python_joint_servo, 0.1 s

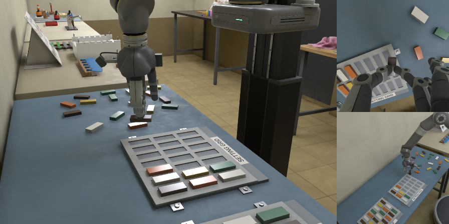R joints -22 49 1 96 -14 46 133, 578 204 103, -6 -4 -100, -51 -86 7, 1, tips 0 -13 175, 30 100 175, 0 11 178, -30 99 175. Torso joints 916. Base. Camera 900 965 419, -44 -82 -37, -88 47 0
arm.servo_j([-0.376, 0.851, 0.010, 1.677, -0.246, 0.795, 2.313])
arm.gripper.move(0.001)
arm.move_thumb(0.000, -0.013, 0.175)
arm.move_index(0.030, 0.100, 0.175)
arm.move_middle(0.000, 0.011, 0.178)
arm.move_ring(-0.030, 0.099, 0.175)
torso.move(0.916)
base.move(0.000, 0.000, 0.000)

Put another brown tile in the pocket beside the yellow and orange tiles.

arm.servo_j([-0.446, 0.879, 0.036, 1.631, -0.276, 0.823, 2.303])
arm.gripper.move(0.000)
arm.move_thumb(0.000, -0.006, 0.172)
arm.move_index(0.030, 0.099, 0.175)
arm.move_middle(0.000, -0.001, 0.173)
